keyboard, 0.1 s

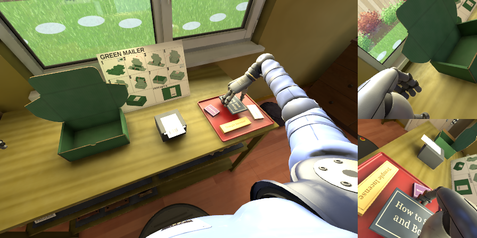R 288 533 540, -1 100 0, -94 -1 -33, 88, tips 15 -5 125, 24 99 126, 6 98 125, -10 41 56, -22 41 51. L -601 434 196, 4 98 21, -16 21 -96, 40, tips 15 -19 125, 21 -74 126, 4 -74 126, -13 -75 121, -28 -76 110. Base. Head -20 52. Camera 588, 0 78 62, 100 0 0

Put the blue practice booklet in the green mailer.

R> r1 x15
